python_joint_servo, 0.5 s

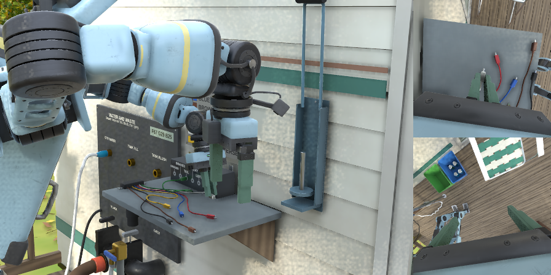R joints 37 113 -10 116 112 -84 20, 350 -480 286, 0 0 -100, 0 -100 0, 110. L joints 107 33 -103 86 94 -59 -28, 555 125 59, 6 -28 -96, -98 -19 -1, 10. Torso joints 438. Base. Camera -4 -1292 568, 35 91 -22, 93 -36 1
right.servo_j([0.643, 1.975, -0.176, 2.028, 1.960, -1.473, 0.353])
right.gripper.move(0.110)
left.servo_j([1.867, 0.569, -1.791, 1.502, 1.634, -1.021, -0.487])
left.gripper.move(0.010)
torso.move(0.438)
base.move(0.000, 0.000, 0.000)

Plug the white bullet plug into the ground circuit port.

right.servo_j([0.642, 1.974, -0.176, 2.028, 1.959, -1.473, 0.353])
left.servo_j([2.048, 0.843, -1.832, 1.929, 1.467, -1.077, 0.244])
left.gripper.move(0.000)
